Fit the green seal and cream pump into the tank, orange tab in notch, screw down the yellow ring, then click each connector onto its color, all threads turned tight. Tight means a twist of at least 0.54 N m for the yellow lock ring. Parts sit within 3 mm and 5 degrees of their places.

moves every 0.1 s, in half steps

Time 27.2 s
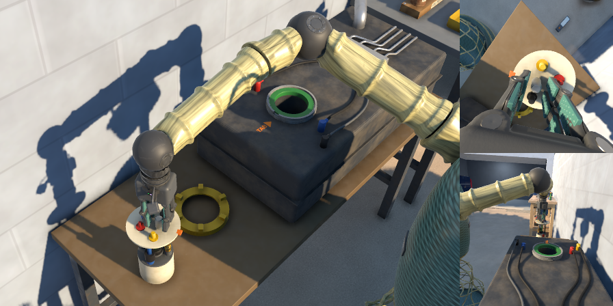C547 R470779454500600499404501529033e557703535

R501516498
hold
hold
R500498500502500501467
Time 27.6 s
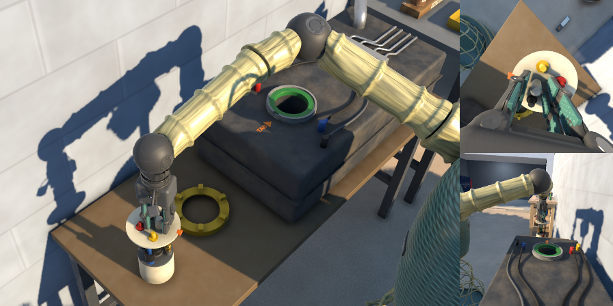C547 R470781453500600500404500529033e556704535

hold
R500500500
hold
hold
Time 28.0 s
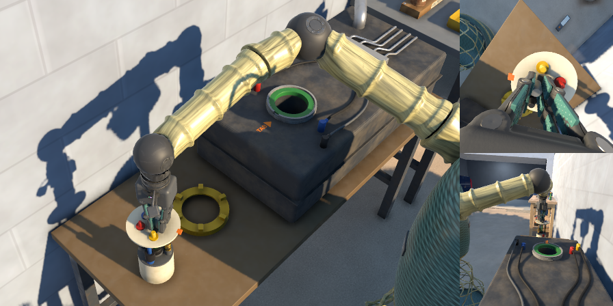C547 R470781453500600500404500529015e556704535

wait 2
R500496500
R500488500
R500472500
R500456500499500502500
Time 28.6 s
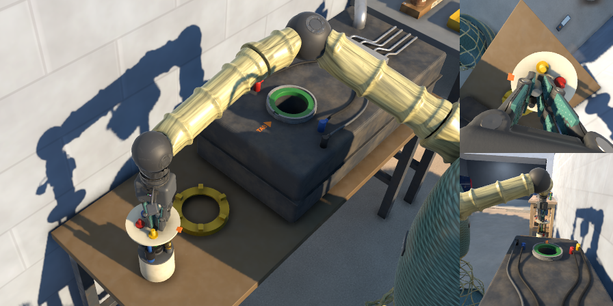C547 R470779454501600500404501529015e557703535

R502458499
R502470499
R501482498
hold
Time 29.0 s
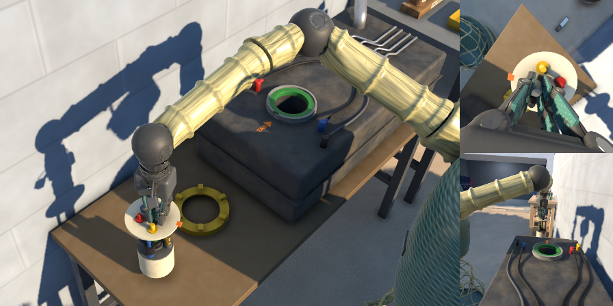C547 R470773454500600500404500529015e558701535

hold
hold
R500492500
R500488500
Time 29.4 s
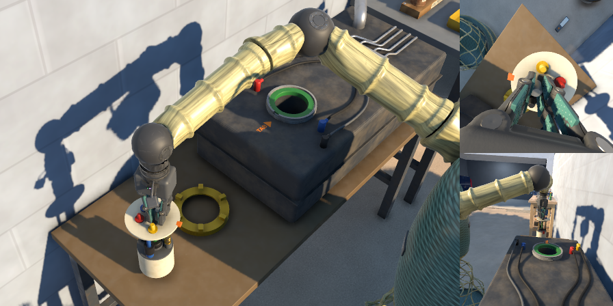C547 R470773454500600500404500529015e558700535

R502478501499504502500
R504466501499508502500
R505446504501512502500
R508430509501516502500
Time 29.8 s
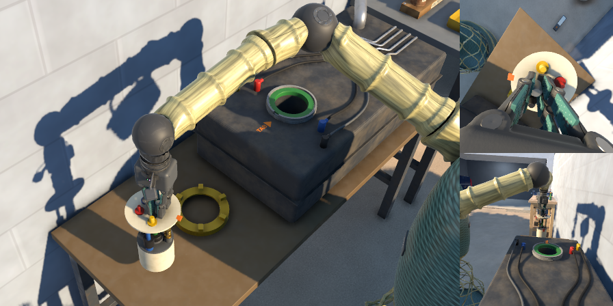C547 R470767454500600500406500534015e559697535

R516416517500522500500
R524408530500526500500
R534410541501532502500
R541412550501536502500
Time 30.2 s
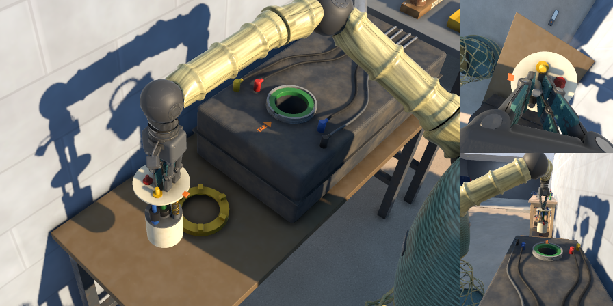C547 R475749460500600500415500552015e567687538

R549418559499538502500
R553426566499540502500
R558436572502540501500
R559444574502542501500
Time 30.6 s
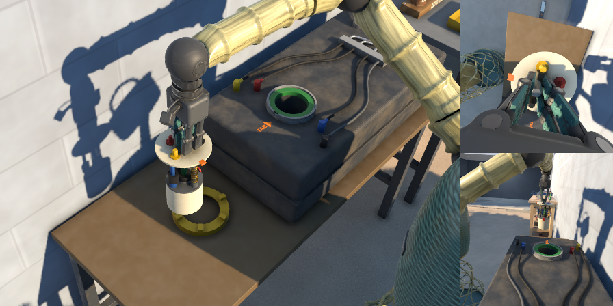C547 R487734474500600500434500575015e581677549

R561450575500544500500
R564454578500544500500
R566460580502546501500
R564464580502546501500
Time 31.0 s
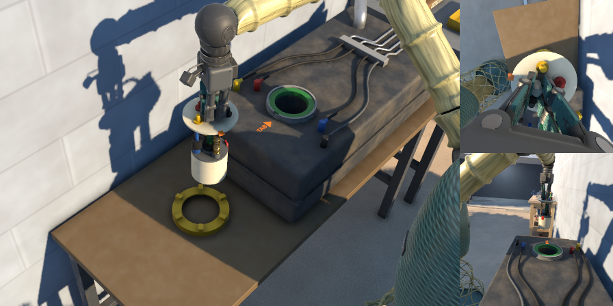C547 R502725494500600500468500595015e599671561

R564468580500544500500
R565472582500546500500
R566476585502546501500e584500546
R567478583502544501500
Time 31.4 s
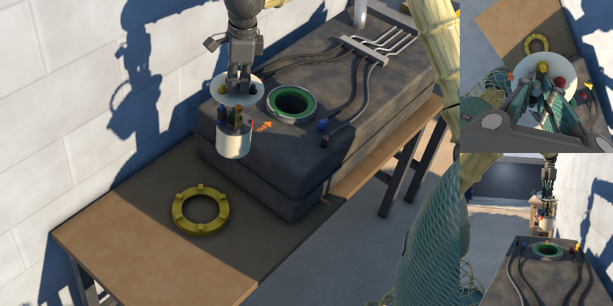C547 R515720510500600500498500600015e618670571

R568480581500544500500
R569480583500544500500
R569484583500542500500
R565486582500540500500
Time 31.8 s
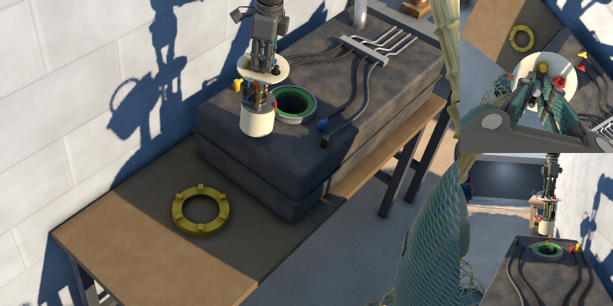C547 R532717530499600499534501594015e637672581

R565488582502538499500
R567490583502536499500
R564492578500532500500e575538535
R563494575500530500500
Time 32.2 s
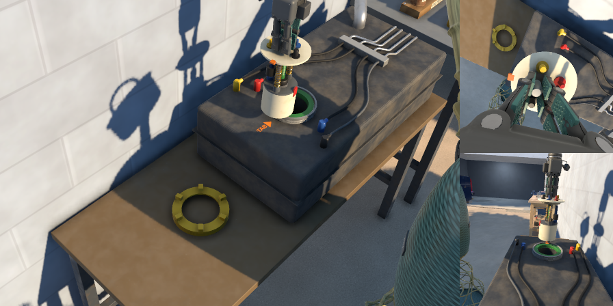C547 R544716546500600500555500584015e655678588

R555496569500526500500
R544496555500518500500
R533494537500512500500
R520496525500508500500
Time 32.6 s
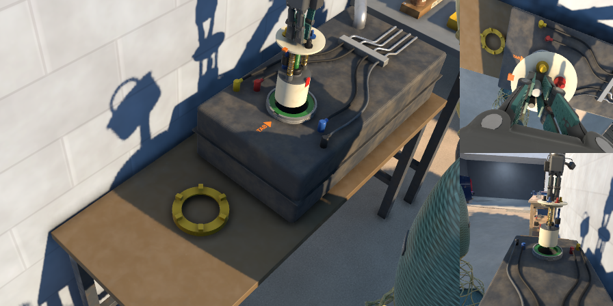C547 R554717559500600499567501574015e667686593

R511496514
R505494506502502499500
hold
hold
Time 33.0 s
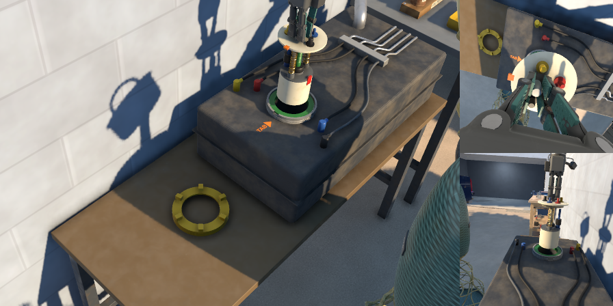C547 R556717561500600500569500573015e668687593

hold
hold
R501498498501500498500
R501500496
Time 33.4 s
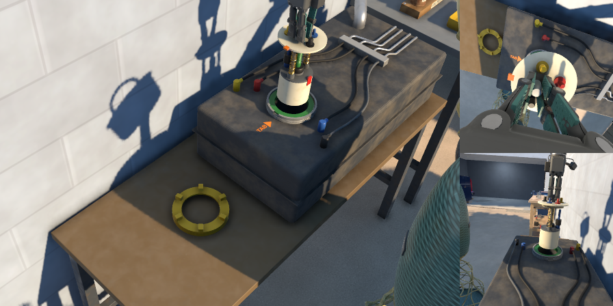C547 R556718561500600500569500573015e668687593

R501508496
R501514496502500499500
R501516498
R499516498
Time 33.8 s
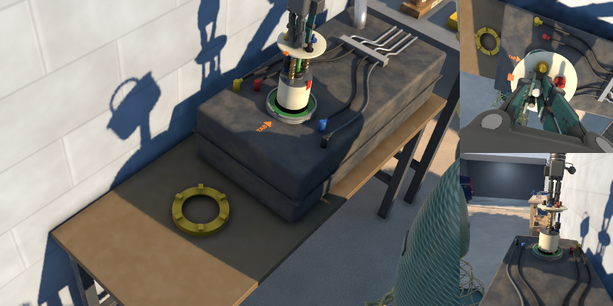C547 R556722561501600500569499573015e668688594

R501516498
R501514496
R501514496
R501516496
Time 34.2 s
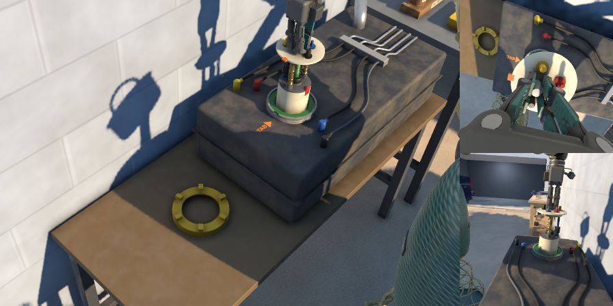C547 R556727561500600500569499573015e669690595

R501526498
R501536498
R501550498
R501560498e496530513
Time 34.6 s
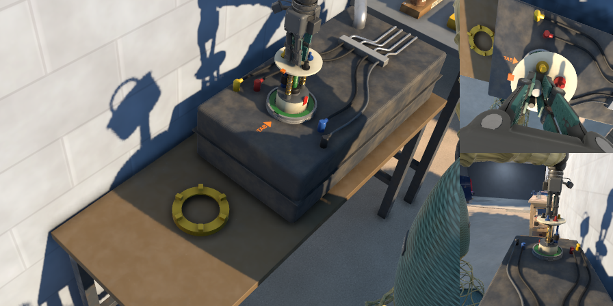C547 R556738561500600501569500573015e669693596

R501562498e498530514
R503564497e499524510
R503564497e500522508
R501562496e496520507
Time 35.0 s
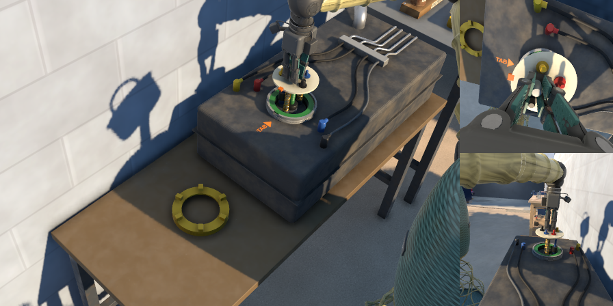C547 R556754561500600501569500573015e669700599

R501562498e496518507
R501560498
R501550498
R501536498
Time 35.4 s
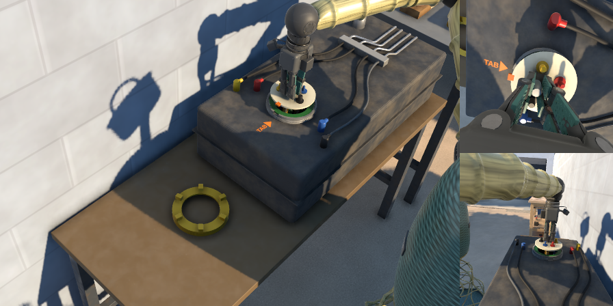C547 R556766561500600501569500573015e669705601

R501520496
R501504496
R501496498
hold
hold
